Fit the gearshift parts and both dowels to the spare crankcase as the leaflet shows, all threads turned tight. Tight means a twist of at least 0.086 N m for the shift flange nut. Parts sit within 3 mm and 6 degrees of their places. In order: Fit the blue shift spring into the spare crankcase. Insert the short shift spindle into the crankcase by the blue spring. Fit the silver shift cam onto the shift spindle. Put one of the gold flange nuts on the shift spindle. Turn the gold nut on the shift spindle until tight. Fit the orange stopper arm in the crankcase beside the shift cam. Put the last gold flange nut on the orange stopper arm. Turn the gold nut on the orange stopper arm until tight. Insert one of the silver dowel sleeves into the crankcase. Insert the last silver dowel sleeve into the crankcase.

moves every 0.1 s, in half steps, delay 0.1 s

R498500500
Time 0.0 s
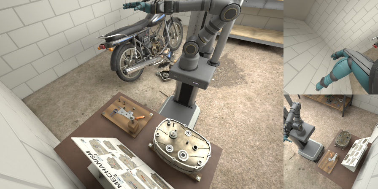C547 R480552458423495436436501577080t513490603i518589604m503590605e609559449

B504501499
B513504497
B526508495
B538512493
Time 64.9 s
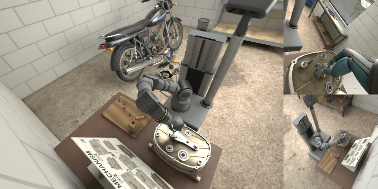C547 R528636323505600499598495483002t513529604i513550605m505538553e503629393

hold
R500500500
R500504500
R500508502502500498500
R498510502
R498508502
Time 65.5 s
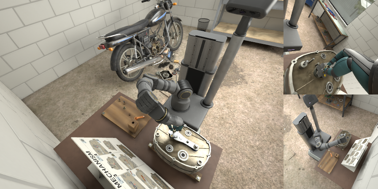C547 R528637323505600499598495483002t513529604i513550605m505538553e502629394

R498508500
R500506500
R500506500
R500506500
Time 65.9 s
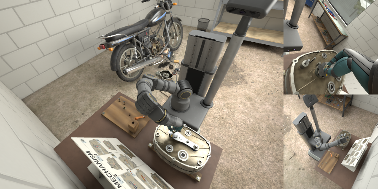C547 R528638323506600500598494483002t513529604i513550605m505538553e502630394

R500508500
R500510500
hold
hold
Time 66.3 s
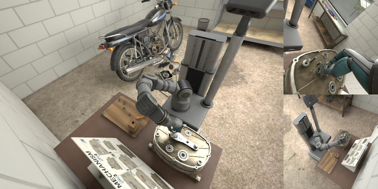C547 R528640323506600499598494483002t513529604i514550605m505538553e501630394

Rt502511497
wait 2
R500500500500526500500
R500500500500554500500
R500500502500588500500
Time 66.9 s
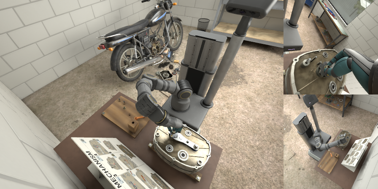C547 R528640323505600499598494480002t513529604i514549605m505538553e501630395

R500500502500608500500
R500500502500620500500e542446624
R500500500500624500500
R500500500498624500500
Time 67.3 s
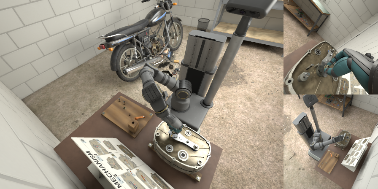C547 R528640323504600497568495427002t513529604i514550605m505538553e505623415

R500500500498624500500e619412574
R500500498498624500500
R500500498500624500500e639422514
R500502498500624500500
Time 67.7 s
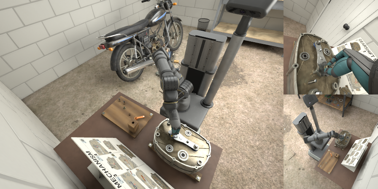C547 R528640323500600494488494401002t513529604i514550605m505538553e531604430

R498502498500622500500e610448460
R498502498500624500500
R498500498500624500500
R498500498500624500500
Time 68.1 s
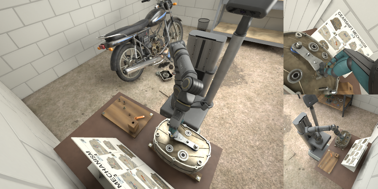C547 R528640323496600496429495430002t513529604i514550605m505538553e546597424

R498500498500624500500
R496502499500624500500
R496502499500622502500
R498500500500606502500
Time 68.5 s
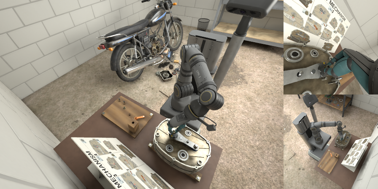C547 R528640323495600500401495510002t513529605i514550605m505538553e558594399

R498500500500586500500t502508497i501493498
R498500500500554500500t501503499i500497499
R498500500500528500500t500499500i500501500
Rt500499500i500501500
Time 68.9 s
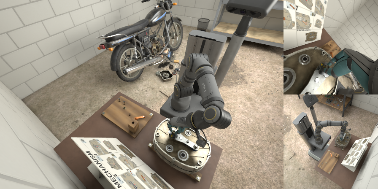C547 R528640323495600503416494554002t514529604i514550605m505538553e561597388

R498500502t500498500i500502500
Rt500498500i500502500
Rt500493500i500506500m500500501
Rt500493500m500501503
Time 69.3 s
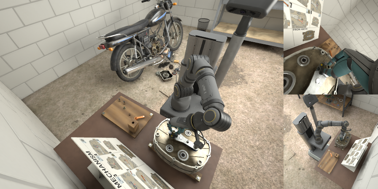C547 R528640323495600503418494557006t513527605i514552605m505538553e561597387

Rt500495500m500498506
Ri499501500m500498506
Rt499500500m500499506
R498498502m500500502
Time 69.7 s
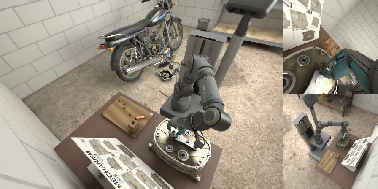C547 R528640323495600503418494557014t513520605i513558605m505536559e561597387

Rm500500502
Rm500500502
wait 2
R498496500500474498500
R498492500500444498500
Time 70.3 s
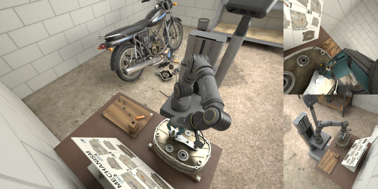C547 R528640323495600503418494557013t512521605i513557605m505536562e561597387

R498492502500410498500
R500496502498392500500
R500498502498380500500e456494623
R500498502498376500500
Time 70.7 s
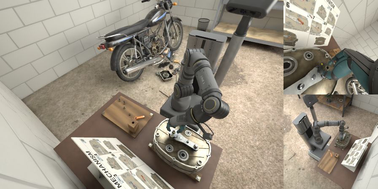C547 R528639323495600500400495505013t512521605i513557605m505536562e556594406

R498500502500374500500
R496500501500376500500
R496500501500376500500e425534583
R496498501500376500500
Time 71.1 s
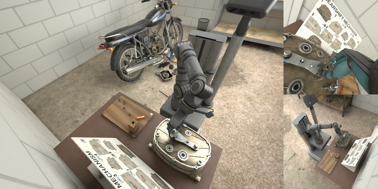C547 R528639324496600497426495433013t512521605i513557605m505536562e545598425

R496498501498374500500e386554540
R496498499498374500500
R494500497500374500500e359576482
R494502497500374500500
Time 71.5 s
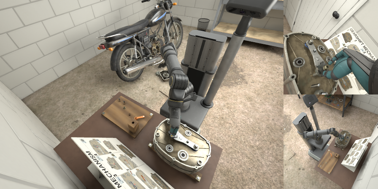C547 R528639324500600494495494400013t512521605i513557605m505536562e524608429

R496504498500374500500e377586424
R498506498500378500500t500503500i500497500
R501506496500392502500t500506500i500495500
R501504496500412502500i500495500
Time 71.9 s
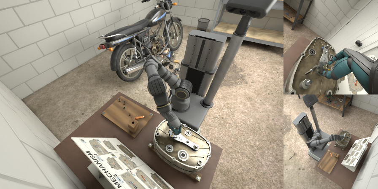C547 R527639324504600496566494425012t512522605i513556605m505536562e505622414

R500502498498444502500t500505500i500495500e479528441
R500500500500472500500t500505500i500495500
Rt500505500
R500498500500500500500t500505500i500500499
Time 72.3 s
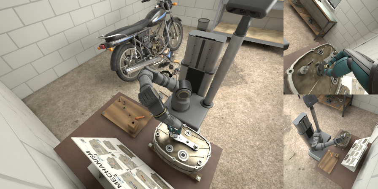C547 R528640323505600497587494451003t512528605i513552606m505536563e502626406

R498498502500522500500t501502499i501495499
R498498502500548500500t501508497i502489497m500500498
R500498502500578500500t502514494i503483494m500500497
R500500502500598500500t502515494i503481493e552448594
